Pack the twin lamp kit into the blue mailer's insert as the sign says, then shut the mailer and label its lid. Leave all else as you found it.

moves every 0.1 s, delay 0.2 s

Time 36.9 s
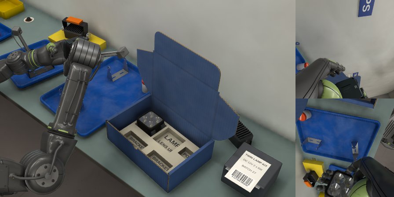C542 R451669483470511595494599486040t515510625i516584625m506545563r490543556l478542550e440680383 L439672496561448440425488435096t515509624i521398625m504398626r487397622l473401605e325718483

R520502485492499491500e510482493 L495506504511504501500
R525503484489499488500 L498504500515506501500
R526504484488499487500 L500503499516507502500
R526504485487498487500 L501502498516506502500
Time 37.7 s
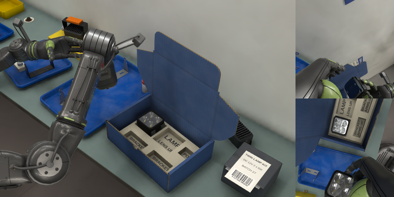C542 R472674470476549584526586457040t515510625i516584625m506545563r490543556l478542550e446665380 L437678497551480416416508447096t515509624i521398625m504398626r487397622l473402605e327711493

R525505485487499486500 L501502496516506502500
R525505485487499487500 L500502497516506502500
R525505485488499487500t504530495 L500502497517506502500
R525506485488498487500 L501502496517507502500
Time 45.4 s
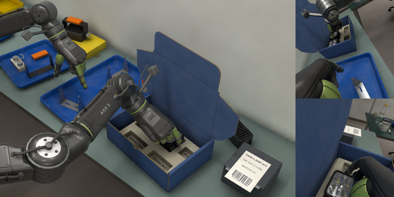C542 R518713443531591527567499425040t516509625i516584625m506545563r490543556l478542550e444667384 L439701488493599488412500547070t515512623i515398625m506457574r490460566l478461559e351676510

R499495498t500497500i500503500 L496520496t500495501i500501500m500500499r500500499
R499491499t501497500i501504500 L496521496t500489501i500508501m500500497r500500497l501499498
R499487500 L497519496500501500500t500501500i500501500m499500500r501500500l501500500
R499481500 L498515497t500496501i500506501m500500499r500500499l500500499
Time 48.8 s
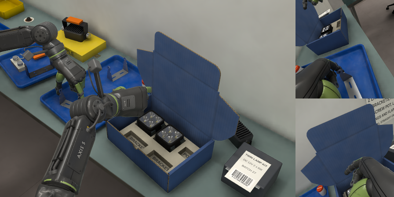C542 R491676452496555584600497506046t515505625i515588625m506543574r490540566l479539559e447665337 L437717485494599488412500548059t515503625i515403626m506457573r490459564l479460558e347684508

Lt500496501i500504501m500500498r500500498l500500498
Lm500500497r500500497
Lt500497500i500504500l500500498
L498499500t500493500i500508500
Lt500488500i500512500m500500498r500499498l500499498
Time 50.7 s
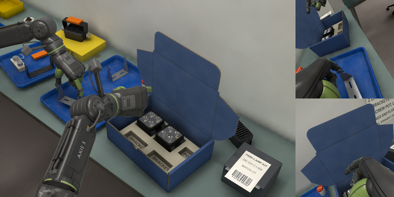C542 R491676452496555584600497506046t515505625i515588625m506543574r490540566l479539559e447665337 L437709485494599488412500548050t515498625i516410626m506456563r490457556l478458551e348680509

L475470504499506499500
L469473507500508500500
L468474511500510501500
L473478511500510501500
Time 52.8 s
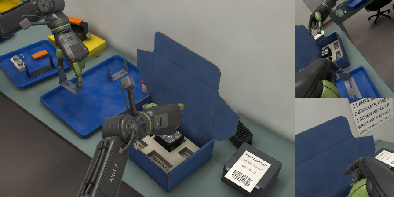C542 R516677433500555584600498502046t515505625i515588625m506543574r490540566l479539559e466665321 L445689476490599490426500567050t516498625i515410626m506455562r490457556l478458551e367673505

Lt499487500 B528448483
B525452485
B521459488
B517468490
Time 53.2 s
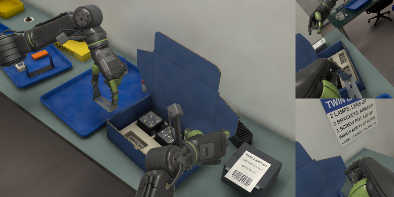C542 R544676408505555584600497496046t515505625i515588625m506543574r490540566l479539559e490665296 L476689454490599491430500571050t515497625i515410626m506455562r490457556l478458551e403673486

R495497503500500499500 B512478493
B507489496
hold
hold
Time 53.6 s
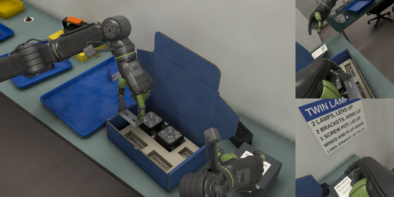C542 R557676395507554584600497493046t515505625i515588625m506543574r490540566l479539559e497665288 L490689444489599491432499573050t514497625i515410626m506455562r490457556l478458551e414673480

hold
hold
hold
hold
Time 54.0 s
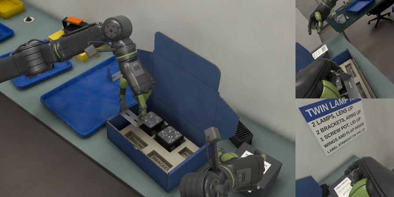C542 R556676396507555583600497493046t515505625i515588625m506543574r490540566l479539559e498665288 L489689444490599491432500573050t514497625i515410626m506455562r490457556l478458551e415673480

hold
R498498500
hold
hold
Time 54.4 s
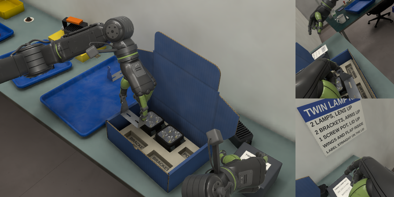C542 R557676395507555583600497493046t515505625i515588625m506543574r490540566l479539559e498665288 L490689444490599491432500573050t514497625i515410626m506455562r490457556l478458551e416673480

R499499500 L500502499
L500507498
L501513497
L502518497500501500500
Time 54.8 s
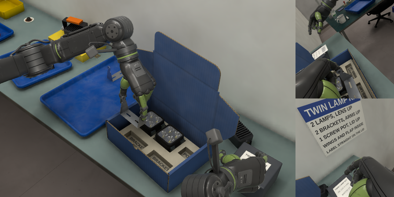C542 R557676395507555583600497493046t515505625i515588625m506543574r490540566l479539559e498665288 L490690443490599491432500573050t514497625i515410626m506455562r490457556l478458551e415674479

L502522497t502487501
L500525497
L499524499500500499500
L499522500
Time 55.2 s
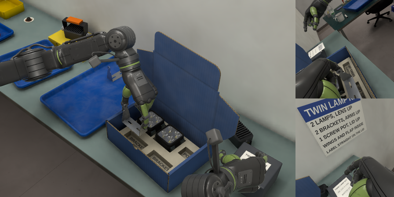C542 R557676395507555583600497493046t515505625i515588625m506543574r490540566l479539559e498665288 L491699442489599491433500574050t515497625i515410626m506455562r490457556l478458551e414679478

L499515500
L499509500
hold
L499500500
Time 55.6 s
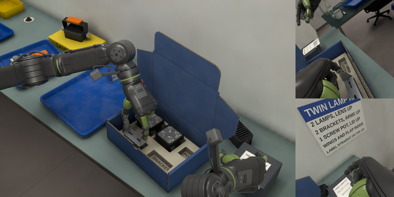C542 R557676395507555583600497493046t515505625i515588625m506543574r490540566l479539559e498665288 L491707442490599491433500574050t515497625i515410626m506455562r490457556l478458551e412682477

hold
Lt500487500
hold
L499499500
L499500500
L499501500501501500500
L500502500501501499500
L500503500501501499500
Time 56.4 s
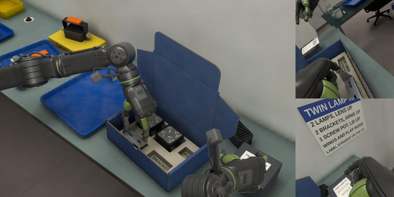C542 R557676395507555583600497493046t515505625i515588625m506543574r490540566l479539559e498665288 L491708442490599491433500574050t515497625i515410626m506455562r490457556l478458551e412682477

L499503500
L499503500
L499503500
L499502500
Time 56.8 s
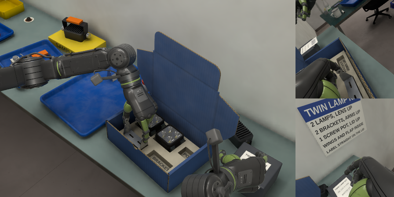C542 R557676395507555583600497493046t515505625i515588625m506543574r490540566l479539559e498665288 L492710442491599492434500575050t515497625i515410626m506455562r490457556l478458551e412683477

L499501500
hold
hold
hold
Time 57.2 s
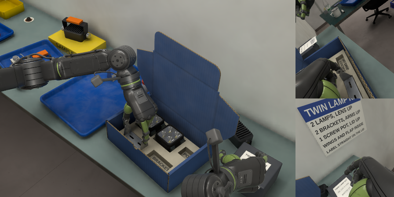C542 R557676395507555583600497493046t515505625i515588625m506543574r490540566l479539559e498665288 L492711442491599492434500575050t515497625i515410626m506455562r490457556l478458551e412683477

L499501500
L499504500
L498507499
L498508499
L499507500t499487500
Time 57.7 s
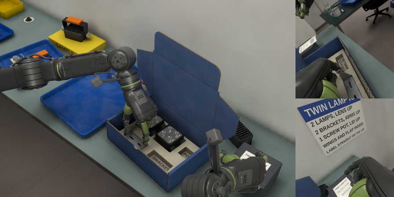C542 R557676395507555583600497493046t515505625i515588625m506543574r490540566l479539559e498665288 L492713442491599492434500575050t515497625i515410626m506455562r490457556l478458551e412684476

L499504501
L499501500
L499500500
hold
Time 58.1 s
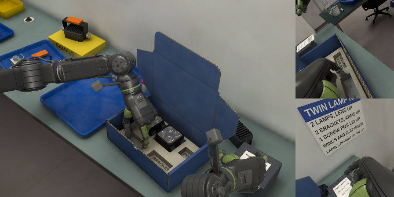C542 R557676395507555583600497493046t515505625i515588625m506543574r490540566l479539559e498665288 L492716442491599492434500575050t514497624i515410626m506455562r490457556l478458551e411685476

hold
L499500500499500500500t501491501i501510501
Lt500497500i500503500
Lt500501500i500499500
Lt500503500i500497500
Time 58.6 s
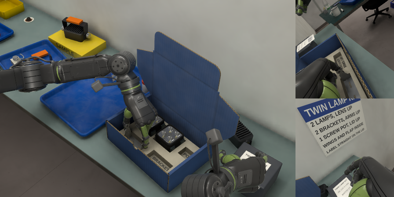C542 R557676395507555583600497493046t515505625i515588625m506543574r490540566l479539559e498665288 L492716442491599491434500575051t514498624i515409626m506455562r490457556l478458551e411686476

Lt500505500i500495500
Lt501505500i500495500m500501505r500502504l500502503
Lm500502507r500501504l500501503
Lm500502507r500502507l501502506
L499498500m500500506l501500504
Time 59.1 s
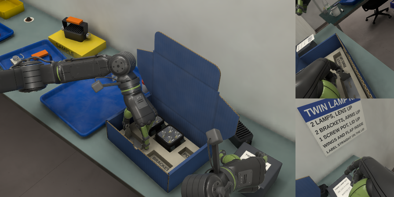C542 R557676395507555583600497493046t515505625i515588625m506543574r490540566l479539559e498665288 L492716442491599491434500575060t514504624i515403626m506456565r490459558l478459552e411686476

L499497500m500500505r500500504l500500503
L499495500r500500502l500500502
L499490500r500500502
L499484500
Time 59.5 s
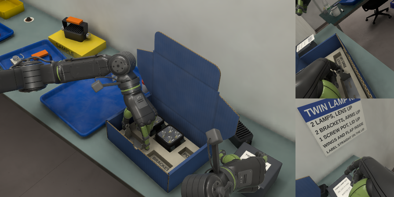C542 R557676395507555583600497493046t515505625i515588625m506543574r490540566l479539559e498665288 L492716442491599491434500575060t515505624i515402626m506457573r490459564l478460557e411685476

L498477500r500500501l501500501
L498472501500499499500
L496472506501496500500l500501501
L493474512502492500500l500501501
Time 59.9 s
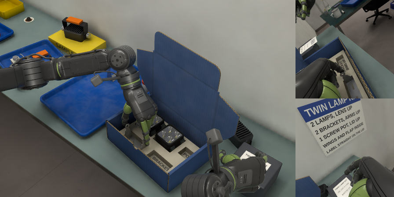C542 R557676395507555583600497493046t515505625i515588625m506543574r490540566l479539559e498665288 L491708442491599491434500575060t515505624i515402626m506457574r490460565l479460559e412682477

L490480520502488500500
L487484526502484500500
L486486528502483500500
L486486528503483500500
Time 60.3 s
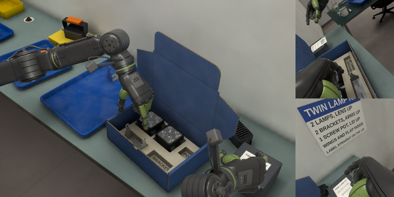C542 R557676395507555583600497493046t515505625i515588625m506543574r490540566l479539559e498665288 L489698449492599493423498564060t515505624i515402626m506457574r490460566l478461560e407678482

L486487528503482501500
L486487529503482501500
L486486529503482500500
L486486528503482500500
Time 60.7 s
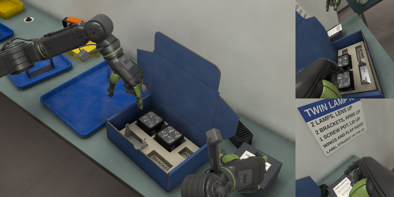C542 R557676395507555583600497493046t515505625i515588625m506543574r490540566l479539559e498665288 L483692462493600495409496541060t515505624i515402626m506457574r490460566l478461560e397674487

L486487528503482500500e482488508
L486487528503483500500
L486486528503483500500
L486486528502482501500
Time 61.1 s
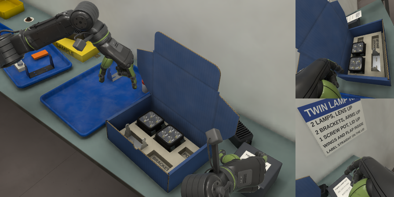C542 R557676396507555583600497493046t515505625i515588625m506543574r490540566l479539559e498665288 L477687475494600498401494514060t515505624i515402626m506457574r490460566l478461560e389670490

L486488529502482501500
L488491529503482500500
L492499531504482500500
L496507533503483500500
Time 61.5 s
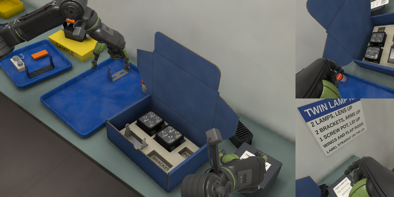C542 R557676396507555583600497493046t515505625i515588625m506543574r490540566l479539559e498665288 L471682488493600499401493487060t515505624i515402626m506457574r490460566l478461560e383666492

L500515535503483499500
L502520536504482499500
L503522536503482499500
L503522536503483499500
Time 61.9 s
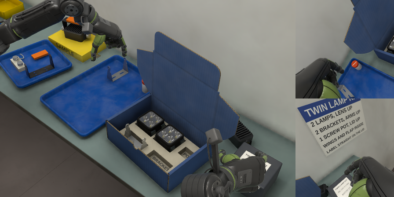C542 R557676396507555583600497493046t515505625i515588625m506543574r490540566l479539559e498665288 L470686503494600502408495460060t515505624i515402626m506457574r490460566l478461560e381667492

L503521535504484499500
L503519532504485500500
L502514523503488500500
L501508514502493499500
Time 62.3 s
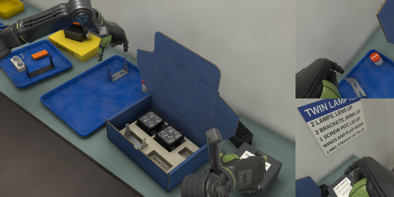C542 R557676396507555583600497493046t515505625i515588625m506543574r490540566l479539559e498665288 L472696520494600505421498438060t515505624i515402626m506457574r490460566l478461560e384670491

L500503506501497499500
hold
hold
hold
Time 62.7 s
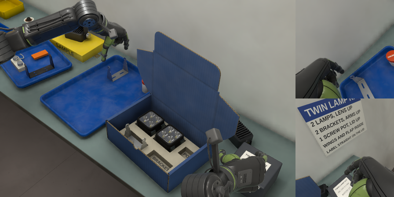C542 R557676396507555583600497493046t515505625i515588625m506543574r490540566l479539559e498665288 L472700526494600506428500431060t515505624i515402626m506457574r490460566l478461560e385671491

hold
L500498498
hold
L500498498
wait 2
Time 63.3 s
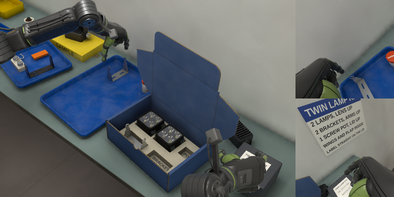C542 R557676396507555583600497493046t515505625i515588625m506543574r490540566l479539559e498665288 L472700525494600506428500431060t515505624i515402626m506457574r490460566l478461560e385671491

hold
L500504499
L501509499
L501516499
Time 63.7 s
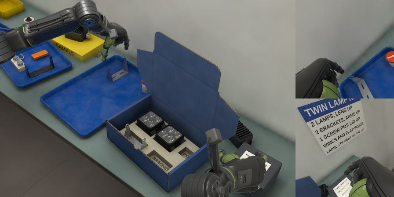C542 R557676396507555583600497493046t515505625i515588625m506543574r490540566l479539559e498665288 L473701525494600506428500431060t515505624i515402626m506457574r490460566l478461560e385671490

L502520500500501500500
L502521500
L500519500
L499516499
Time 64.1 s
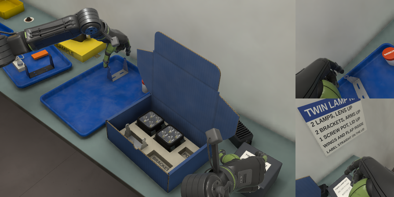C542 R557676396507555583600497493046t515505625i515588625m506543574r490540566l479539559e498665288 L474709525494600506427500432060t515505624i515402626m506457574r490460566l478461560e385674489

L499513499
L499509500
L499505500
L499502499
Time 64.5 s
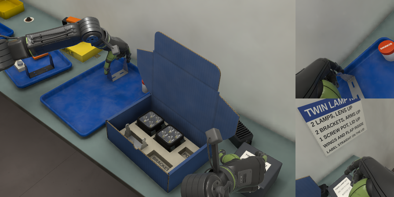C542 R557676396507555583600497493046t515505625i515588625m506543574r490540566l479539559e498665288 L474716526494600506427500432060t515505624i515402626m506457574r490460566l478461560e385676489

L499500499
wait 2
Lt500489500i500510500
Lt500495501i500504501
Lt500497500i500502500
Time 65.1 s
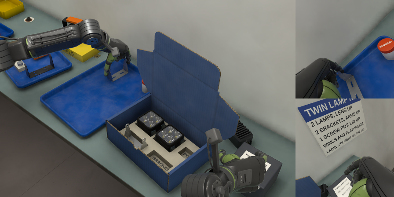C542 R557676396507555583600497493046t515505625i515588625m506543574r490540566l479539559e498665288 L473716525494600506427500432060t515504624i515403626m506457574r490460566l478461560e384677489

Lt500498500i500502500
Lt500492500i500509500m500500498r500500498l501500498
Lt501486500i501513500m500500497r500500497
Lt501485500i501513500m500500497l501500497
Lt501484500i501514500m500500497r500500497
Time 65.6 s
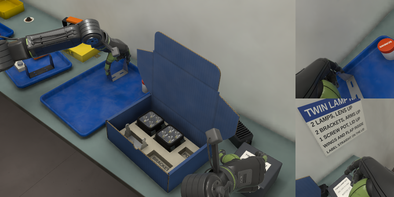C542 R557676396507555583600497493046t515505625i515588625m506543574r490540566l479539559e498665288 L473716526494600506427500432050t515498625i515409626m506457573r490460565l479461559e384677489

Lt500485500i500515500m500500497r500500497l501500497
Lm500500497
Lm500500497r500500497l500499498
L500496499m500500497l500500498
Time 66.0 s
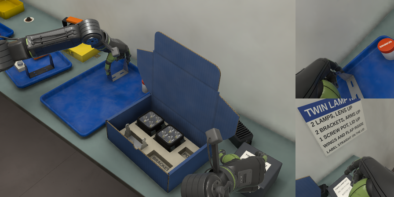C542 R557676396507555583600497493046t515505625i515588625m506543574r490540566l479539559e498665288 L473716526494600506427500432049t515497625i515409625m506457569r490460561l479461555e384677489

L500492499e501494502
L499484499m500500497r500499498l500499498
L499476500
L499472496500502500500
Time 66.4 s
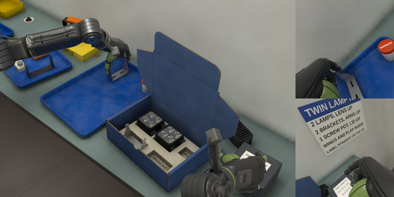C542 R557676396507555583600497493046t515505625i515588625m506543574r490540566l479539559e498665288 L474715525494600506427500432049t515497625i515409625m506457566r490460559l479461553e384675489

L499471491500503500500m500499499r500499499l500499499
L499476482500506500500
L500482470500511499500
L501487461500515499500r500499499l500499499
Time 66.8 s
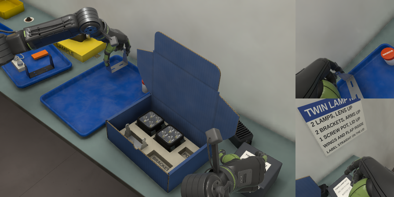C542 R557676396507555583600497493046t515505625i515588625m506543574r490540566l479539559e498665288 L474703523495600506425500434049t515497625i515409625m506456563r490459557l478459552e384671491

L500490456499517499500
L500492454499517499500
L500492454499517499500
L501492454499517499500
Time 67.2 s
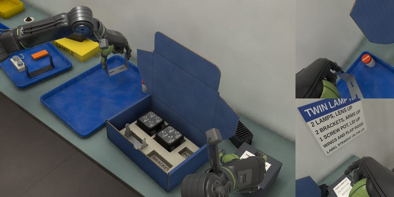C542 R557676396507555583600497493046t515505625i515588625m506543574r490540566l479539559e498665288 L474698506498600507412501453049t515497625i515409625m506456563r490458556l478458551e380671491

L501492454499517499500
L500492453499518500500
L500492454499518500500
L501492454499517499500e509501499
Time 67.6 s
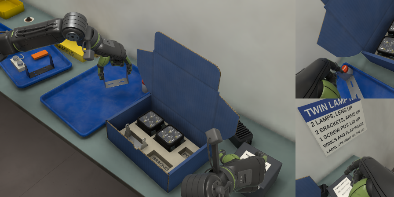C542 R557676396507555583600497493046t515505625i515588625m506543574r490540566l479539559e498665288 L474695485501600507403502478049t515497625i515409625m506456563r490458556l478458551e380672491

L502492454499517499500e512500499
L506492456500518499500
L512495460500517500500
L519497463500517500500
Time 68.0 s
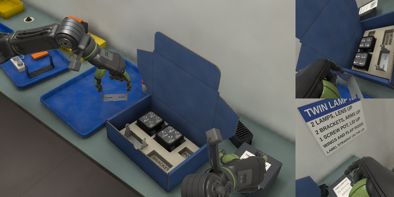C542 R557676396507555583600497493046t515505625i515588625m506543574r490540566l479539559e498665288 L475692465503600505400503505049t515497625i515409625m506456563r490458556l478458551e386672490

L524498465500518501500
L527499466501518501500
L528499467501517500500
L528499467501517500500
